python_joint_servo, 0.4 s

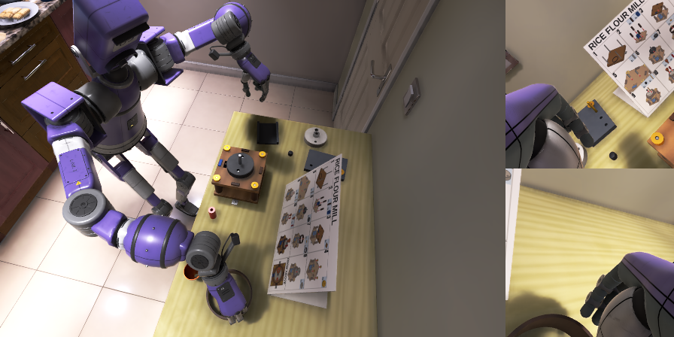R joints 115 37 -93 57 62 -62 57, 711 -327 957, 0 2 -100, 87 -49 -1, 23, tips 15 28 124, 21 66 125, 4 66 126, -13 67 122. L joints 132 62 -72 123 81 -96 61, 459 215 1161, -1 0 -100, -100 -5 1, 21, tips 15 -22 124, 15 -72 125, 7 -44 74, -10 -40 66. Torso joints 424. Base. Camera 798 -405 1786, -27 48 -83, 87 50 1
right.servo_j([1.999, 0.654, -1.625, 0.986, 1.077, -1.084, 0.995])
right.gripper.move(0.023)
right.move_thumb(0.015, 0.028, 0.124)
right.move_index(0.021, 0.066, 0.125)
right.move_middle(0.004, 0.066, 0.126)
right.move_ring(-0.013, 0.067, 0.122)
left.servo_j([2.307, 1.087, -1.262, 2.148, 1.406, -1.675, 1.071])
left.gripper.move(0.021)
left.move_thumb(0.015, -0.022, 0.124)
left.move_index(0.015, -0.072, 0.125)
left.move_middle(0.007, -0.044, 0.074)
left.move_ring(-0.010, -0.040, 0.066)
torso.move(0.424)
base.move(0.000, 0.000, 0.000)

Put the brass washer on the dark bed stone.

right.servo_j([1.970, 0.570, -1.604, 0.752, 1.088, -1.038, 0.916])
right.move_middle(0.004, 0.066, 0.125)
left.servo_j([2.307, 1.086, -1.262, 2.148, 1.406, -1.676, 1.071])
left.move_thumb(0.015, -0.021, 0.124)
left.move_index(0.015, -0.072, 0.126)
left.move_middle(0.006, -0.044, 0.074)
